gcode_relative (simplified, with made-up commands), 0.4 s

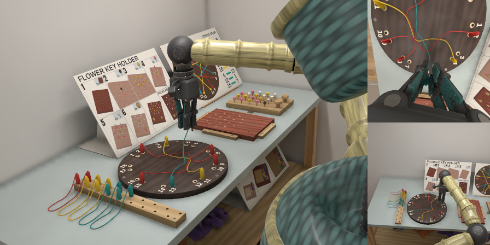R 707 -529 110, -2 0 -100, 98 -18 -2, 11. Camera -7 452 618, 55 -74 -39, -82 -57 -6

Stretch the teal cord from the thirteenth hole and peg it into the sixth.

G91 G1 X0.0 Y-0.5 Z-8.6 A0.0 B0.0 C0.0 S0.0
